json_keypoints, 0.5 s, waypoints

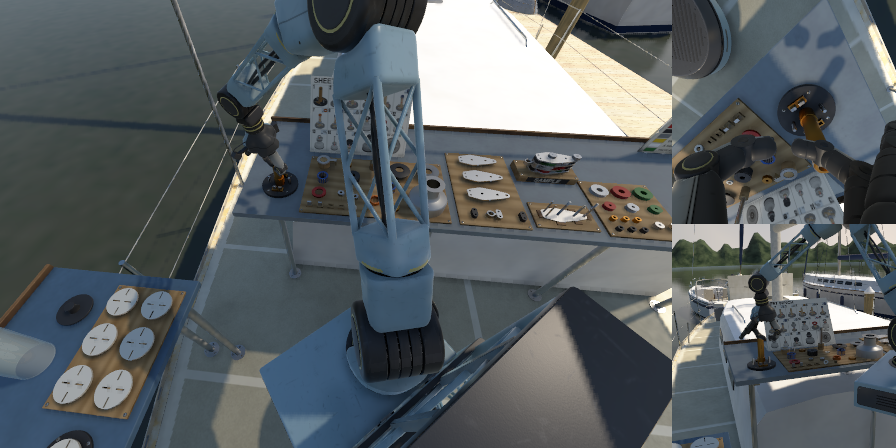R 724 -72 143, 5 -20 -98, 99 14 2, 17, tips 0 -21 158, 30 124 158, 0 19 160, -30 123 159. Base. Camera 2 161 771, 50 -34 -79, -56 -83 0
{"arm": {"points": [718.0, -48.7, 260.3, 705.7, -74.7, 142.4, 742.0, -69.7, 143.2], "thumb": [0.0, -21.2, 157.6], "index": [30.3, 123.7, 158.0], "middle": [0.0, 18.8, 160.3], "ring": [-30.3, 122.8, 158.5]}, "base": [0.0, 0.0, 0.000]}

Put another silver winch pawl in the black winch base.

{"arm": {"points": [666.3, -43.1, 290.7, 637.2, -48.6, 173.0, 662.4, -75.6, 173.8], "thumb": [0.0, -21.1, 157.7], "index": [30.3, 124.0, 157.7], "middle": [0.0, 19.4, 160.1], "ring": [-30.3, 124.4, 156.8]}, "base": [0.1, 0.0, 0.000]}
